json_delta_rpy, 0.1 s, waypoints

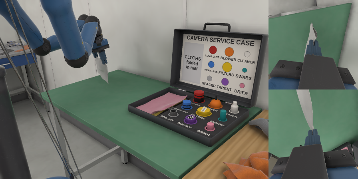R 501 8 160, 18 -9 -98, 86 -47 20, 2. L 594 182 159, 17 -9 -98, 86 -46 20, 2. Base. Camera -427 -980 498, 71 60 -36, 62 -78 -6

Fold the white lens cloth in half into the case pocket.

{"right": {"position": {"x": -36.1, "y": 3.0, "z": 0.8}, "rotation": {"roll": -1.2, "pitch": -1.6, "yaw": -5.0}, "grip": 0.00}, "left": {"position": {"x": -20.3, "y": -5.8, "z": 1.0}, "rotation": {"roll": -1.0, "pitch": -1.8, "yaw": -5.0}, "grip": 0.00}, "base": {"forward": -0.1, "left": -0.2, "turn_left": 0.0}}
